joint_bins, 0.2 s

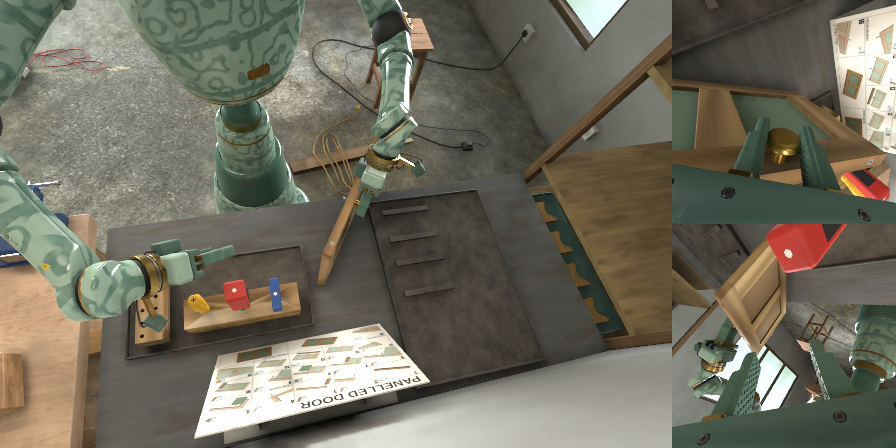R joints 68 58 -89 67 -62 84 -1, 463 -306 313, -3 80 -60, -58 -51 -64, 50. L joints 48 14 -57 74 75 -83 -82, 525 29 233, 22 -36 -91, 45 -79 42, 30. Torso joints 558. Base. Camera 743 -330 961, -27 34 -90, 62 78 11

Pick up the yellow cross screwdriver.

140 122 117 124 96 135 101 117 128 128 128 128 128 128 128 1 128 128 128 128
